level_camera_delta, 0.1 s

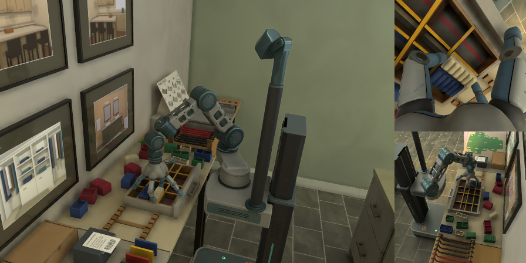R -124 897 1279, 7 100 -2, -25 0 -97, 86, tips 0 -52 157, 115 0 146, 0 53 157, -114 0 146. Base. Camera 1749, 3 41 91, 100 -7 0

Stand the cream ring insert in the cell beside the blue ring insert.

R500507499500500500485t500502499i500500500m500496499r500500500 B500500500
